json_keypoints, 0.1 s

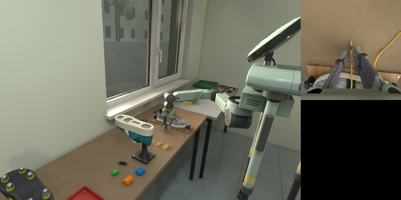R 692 -74 795, 0 1 -100, 99 11 0, 18. Base. Camera 157 1003 1439, 51 -79 -33, -83 -55 3
{"arm": {"points": [691.9, -74.7, 914.8, 672.6, -76.2, 794.9, 710.4, -71.8, 794.7]}, "base": [0.0, 0.0, 0.000]}

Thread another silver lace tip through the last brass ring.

{"arm": {"points": [691.9, -75.1, 912.7, 672.6, -77.5, 792.8, 710.3, -72.5, 792.7]}}
